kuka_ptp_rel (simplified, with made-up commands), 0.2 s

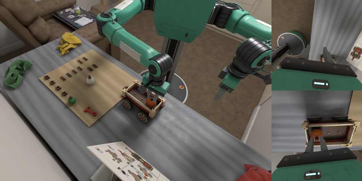R joints 90 12 -87 73 -91 93 -106, 666 4 122, -1 0 -100, -23 -97 0, 21. L joints 96 46 -80 93 96 -103 -63, 620 265 230, 1 -2 -100, 93 -37 1, 46. Torso joints 552. Camera 1125 46 724, -61 -17 -78, -34 94 6

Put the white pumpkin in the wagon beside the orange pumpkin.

R: PTP_REL {A1 0.45, A2 0.24, A3 0.25, A4 0.17, A5 0.33, A6 0.46, A7 -0.05}
